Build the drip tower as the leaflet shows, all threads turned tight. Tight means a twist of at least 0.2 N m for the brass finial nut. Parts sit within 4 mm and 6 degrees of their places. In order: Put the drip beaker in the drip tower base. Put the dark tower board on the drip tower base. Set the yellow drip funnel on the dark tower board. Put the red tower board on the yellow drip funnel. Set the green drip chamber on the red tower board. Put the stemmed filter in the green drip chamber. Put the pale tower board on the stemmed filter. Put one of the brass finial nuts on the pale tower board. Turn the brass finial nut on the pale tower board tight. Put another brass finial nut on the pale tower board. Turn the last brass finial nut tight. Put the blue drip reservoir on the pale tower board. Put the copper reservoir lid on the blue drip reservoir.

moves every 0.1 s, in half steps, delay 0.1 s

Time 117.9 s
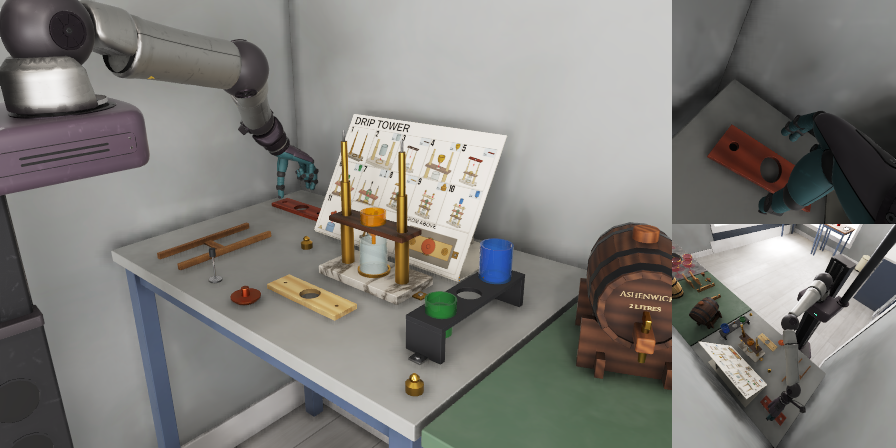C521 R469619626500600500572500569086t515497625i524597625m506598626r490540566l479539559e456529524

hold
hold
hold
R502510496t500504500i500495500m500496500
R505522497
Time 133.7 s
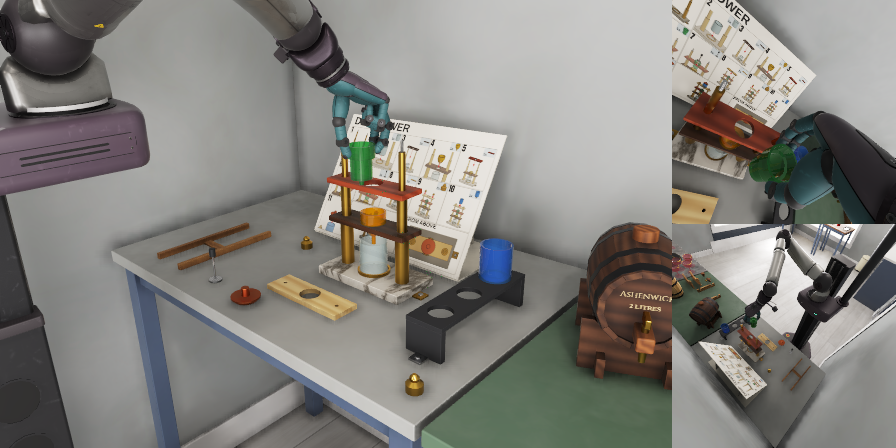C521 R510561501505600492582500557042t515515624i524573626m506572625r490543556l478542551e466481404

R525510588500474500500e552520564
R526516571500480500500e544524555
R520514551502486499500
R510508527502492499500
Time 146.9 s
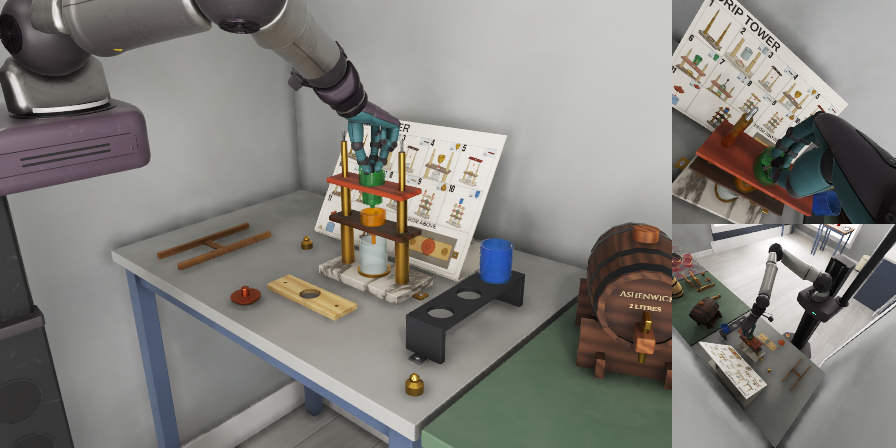C521 R515575517506600505571493570008t515532624i525557626m506553625r490543556l478542551e476496411

R497472499t500474500i499523500m500529500r500498506l500499503
R489464498t500466500i499529500m500531501r500499504l501498506e492478495
R479462492t500478500i499524499m500528500l500499504e487478487
R456466483r500500502e479476478
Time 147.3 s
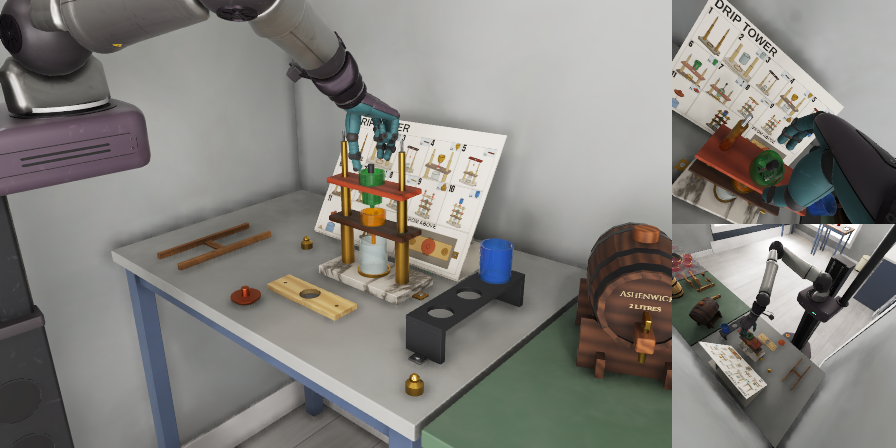C521 R514570517506600505570492571069t515502625i524586626m507585626r490541561l478540556e476493411

R434474473498498501500l500500502e471478466
R415492466498498504500r500500502e468488461
R406512460r500500502l501500502e468504461
R411540457498500504500r500500502e473526460
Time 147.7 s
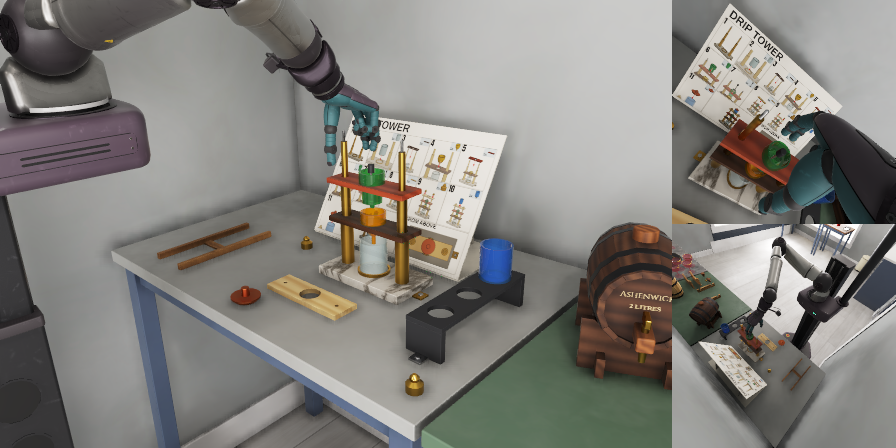C521 R503567513505600504570494571086t515496625i523597625m507598625r490541563l478539558e471490406

R418562460498500504500r500500502e478550462
R431586461496500505500l500500501e484572467
R441604466r500499501e487590475
R454616472495500503500
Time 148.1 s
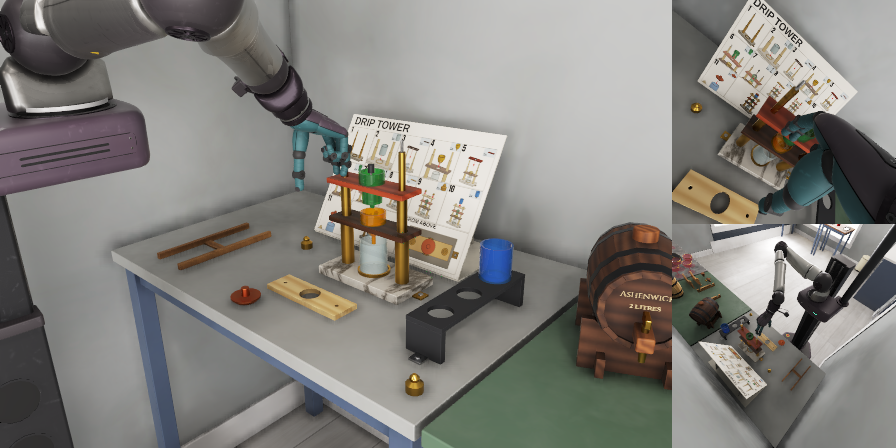C521 R489578505503600503570496571086t515496625i523597625m507598625r490541565l478539559e467497399

R463622479r500499501e488608489
R472624485497500502500e484614493
R475624487498500504500e479612497
R480616491e478600502
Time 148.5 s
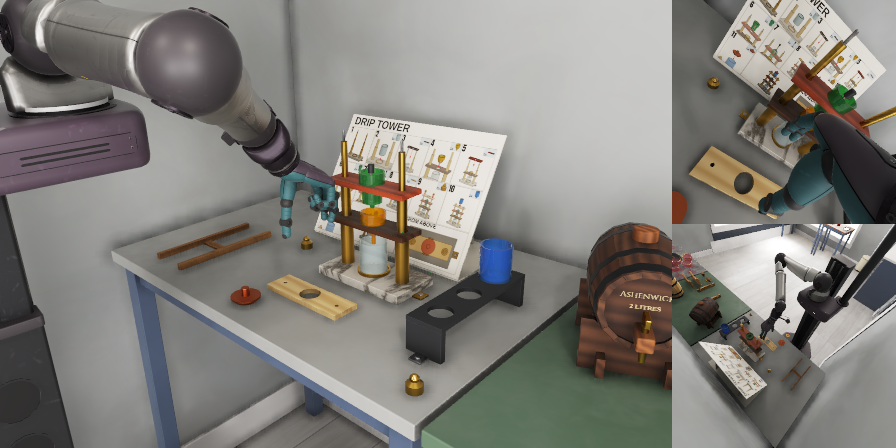C521 R483599502501600501570499571086t515496625i523597625m507598625r490540566l478539560e465515396

R484602493
R488578496
R491556496
R496530498
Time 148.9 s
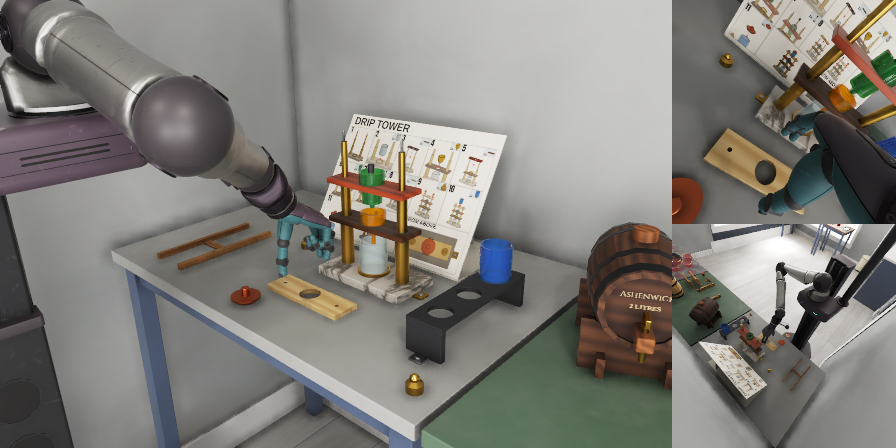C521 R481616501500600500570500571086t515496625i523597625m507598625r490540566l478539560e462530397

hold
hold
hold
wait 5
R501510502500502500500t500504500i500494500m500495500
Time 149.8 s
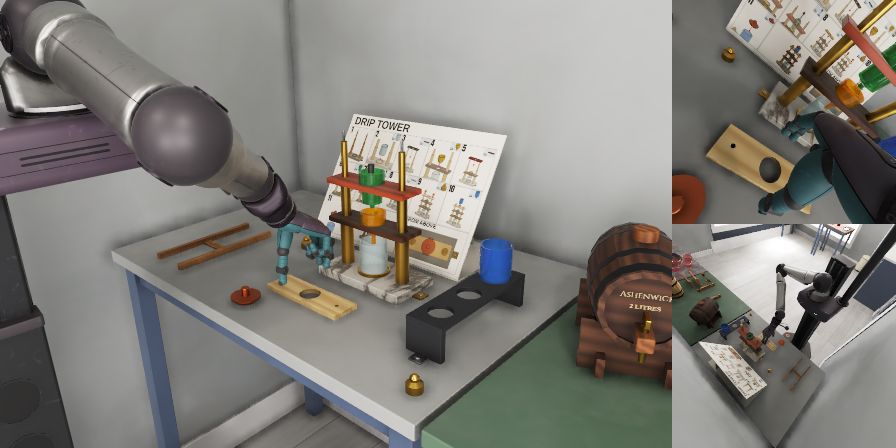C521 R481619500500600500570500571086t515496625i523597625m507598625r490540566l478539560e461533397

R502524503e494524506
R503534505t500504500i500494500m500495500e493532507
R503536505t500504500i500494500m500495500
R502534503t500504500i500494500m500495500
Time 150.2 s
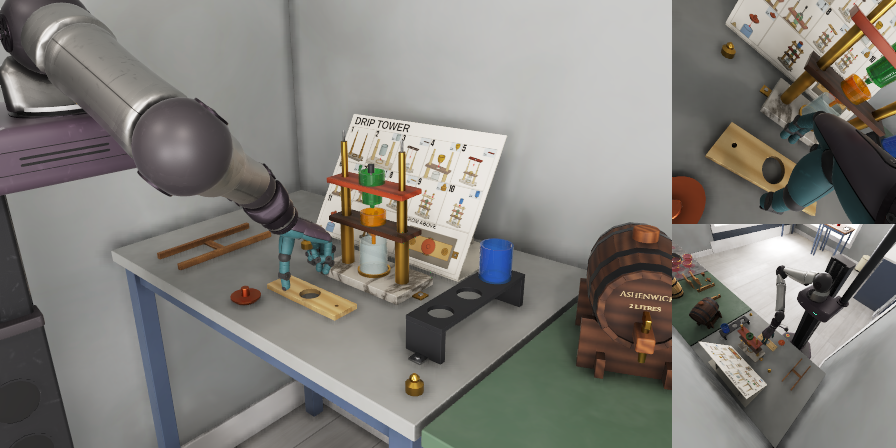C521 R481623501500600500571500571076t515501625i523591625m507592625r490540566l478539560e460536398

R501534502t500504500i500494500m500495500
R500534500t500503500i500494500m500495500
R500532500t500504500i500495500m500495500
R498520501i500495500m500495500
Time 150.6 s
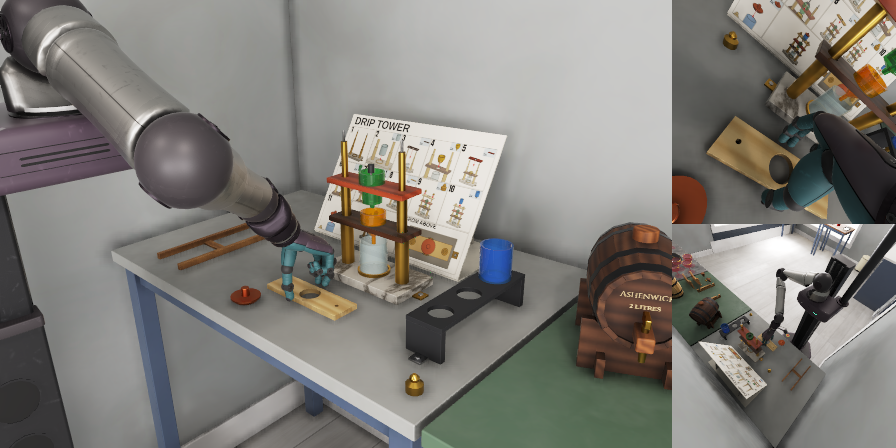C521 R482629501500600500571500571064t515505625i523583625m507586625r490540566l478539560e460540399

Rt500504500i500495500m500495500
Rt500504500i500495500m500495500
Ri500495500m500495500
Rt500499500i500501500m500495500
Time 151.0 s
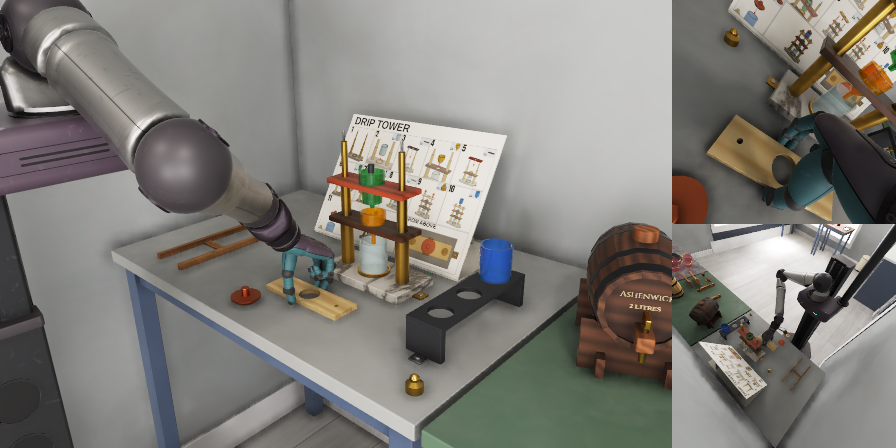C521 R482630502500600500571500571057t515507625i523578625m506581625r490540566l478539560e459541400

Rm500495500
Rm500495500
Rt500508500i500496500m500498500
Rt501523498i499489499m500492498r500500498l501500498
Rt502536494i499483497m499486496r500500497
Rt503537492i499483496m499484495l501500497
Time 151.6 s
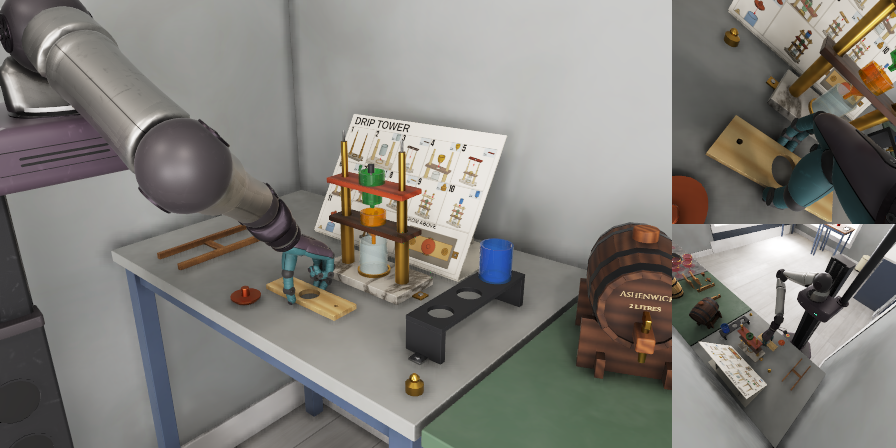C521 R482630502500600500571500571054t515508625i523577625m507577625r490540566l478539559e459541400

Rt503538492i499480496m499482495r500500497
Rm500481495r500500497l501500497
Ri498480496r500500497
R497492499t503538491r500500497l500500498e495500496
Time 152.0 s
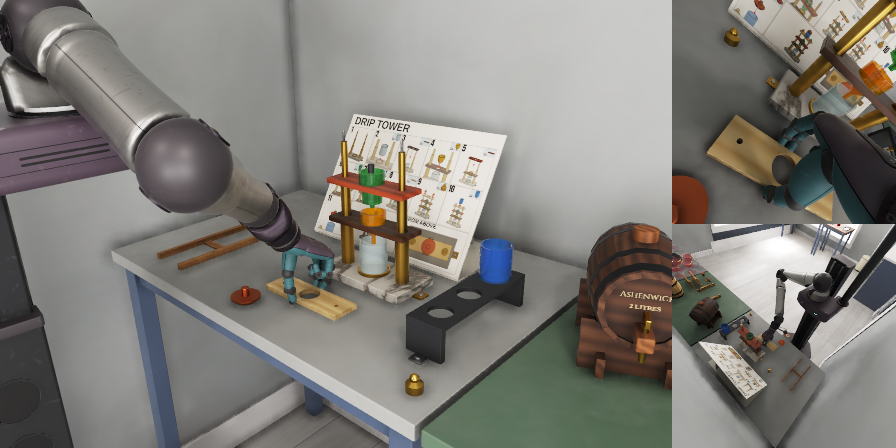C521 R482630501500600500571500571052t515510625i524576625m507577625r490540561l479539555e460541400

R497476499r500501497l500500498e498490494
R500450500e505472490
R503424501r500501498l500501498
R508400502e526426493
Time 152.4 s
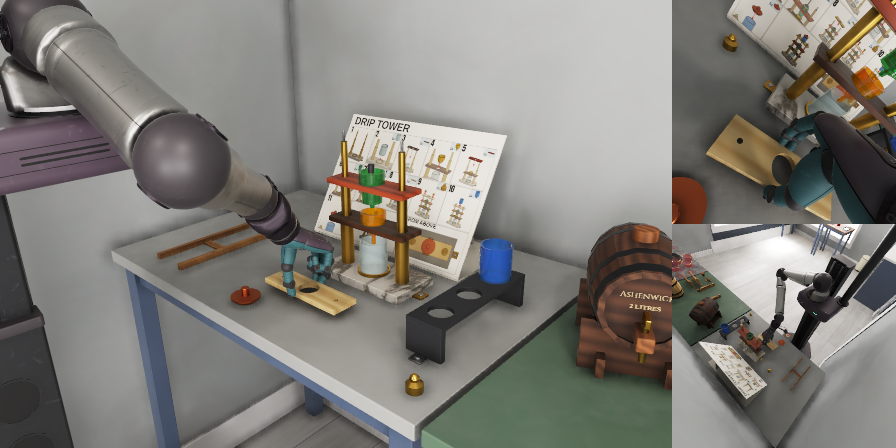C521 R482626501500600500571500570052t515510625i524576625m507577625r490540558l479540553e459540399

R512384504e530410495
R519374507r500501499l500501499e531400500
R521372511e531390504
R525372513e527386509
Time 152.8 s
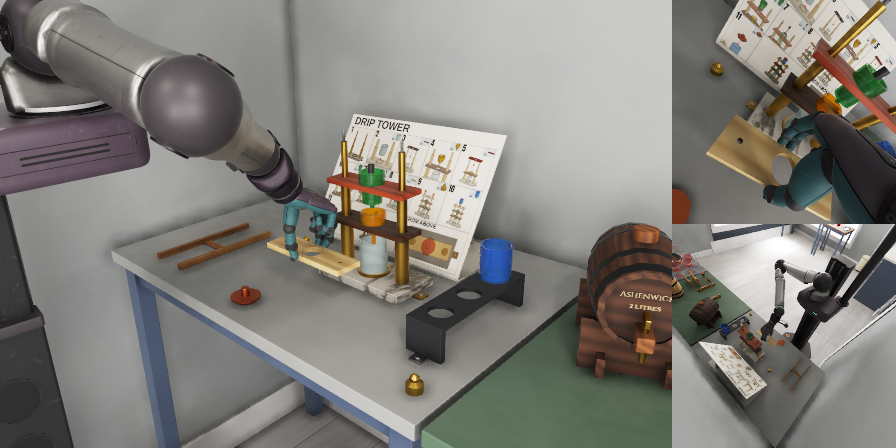C521 R485606502500600500571500570052t515510625i524576625m507577625r490541557l478541552e464525397

R528372515r500501499l500501499
R531374519e516380518
R535376523e510380520
R539378525e503390524
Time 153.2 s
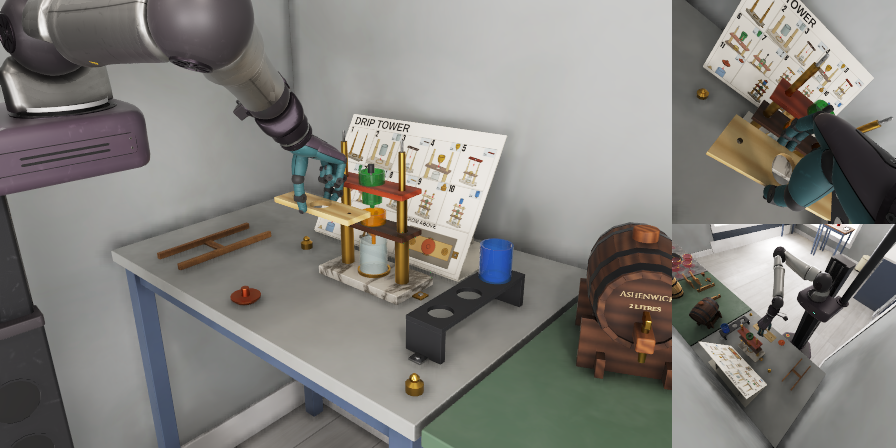C521 R490584505500600500571500570052t515510625i524576625m507577625r490542556l478542551e468505400

R543378527e498392527
R546382532e498404530
R550388535e498420530
R551406536e504444533
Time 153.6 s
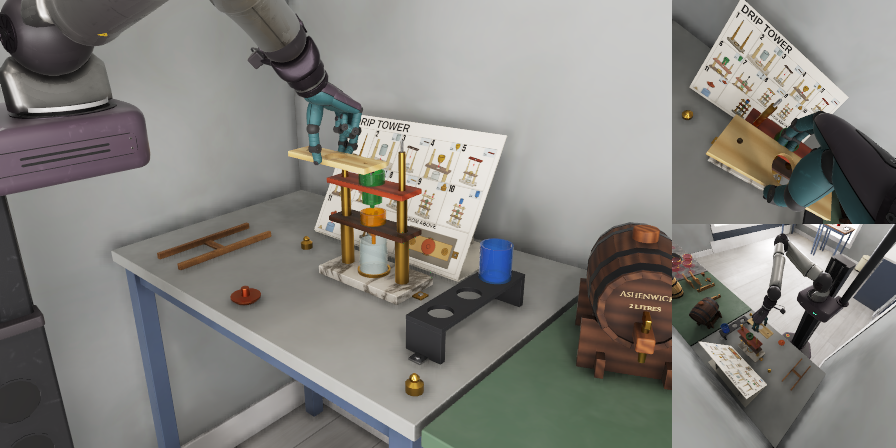C521 R498563510500600500571500571052t515510625i524576625m507577625r490542556l478542551e468486404

R554428537e511466533
R556458536e522488538
R556482536e528504537
R547504529
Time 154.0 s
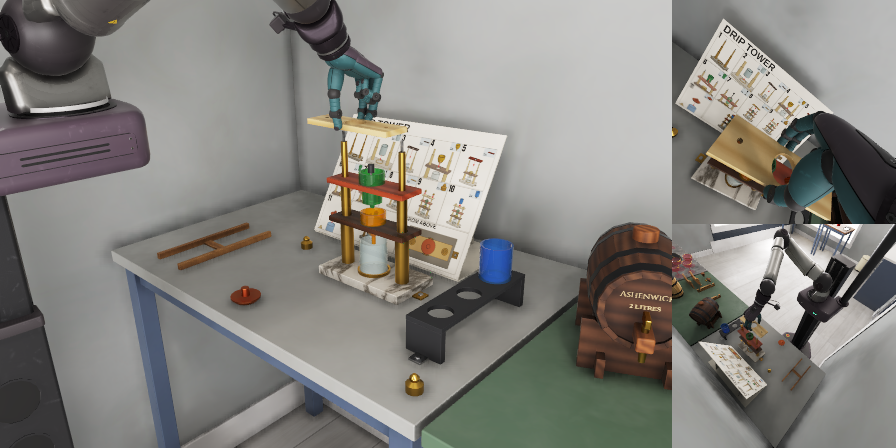C521 R507552516500600500571500571052t515510625i524576625m507577625r490542556l478542551e470478410

R534514521502502499500
R519514512
hold
hold
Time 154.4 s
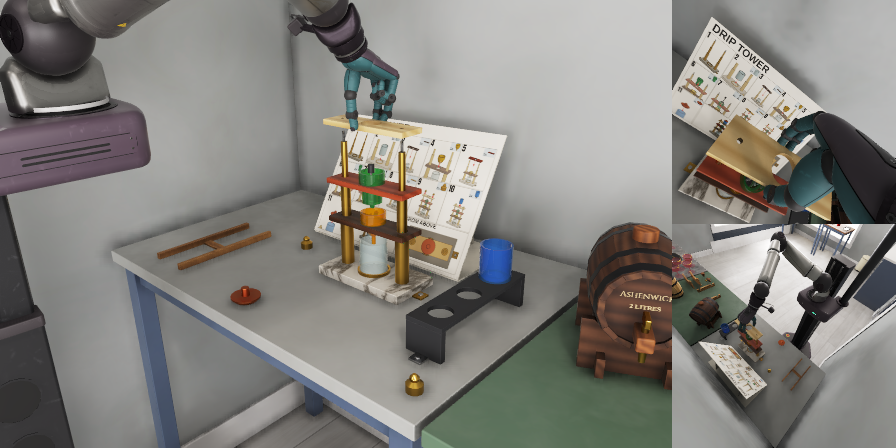C521 R514554520500600501571500570052t515510625i524576625m507577625r490542556l478542551e474481415

R497498499499500498500
hold
R497500499
R497510499499500498500
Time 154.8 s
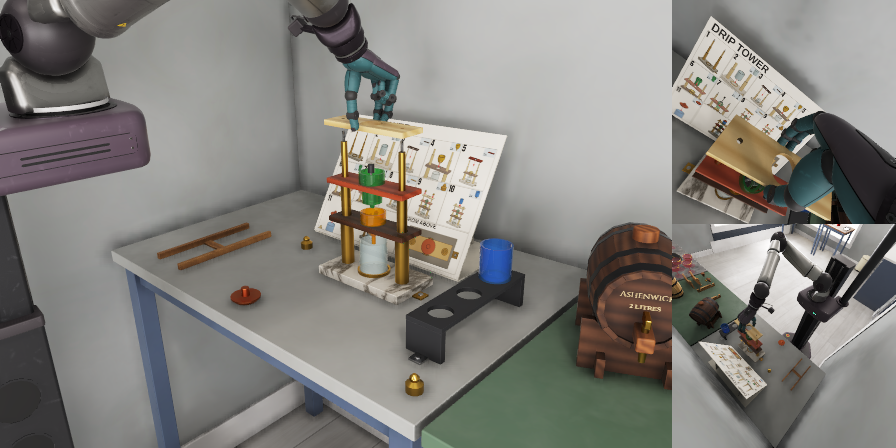C521 R514554520500600500571500570052t515510625i524576625m507577625r490542556l478542551e474481415

R497522499498502497500
R497526499
R497524499
hold
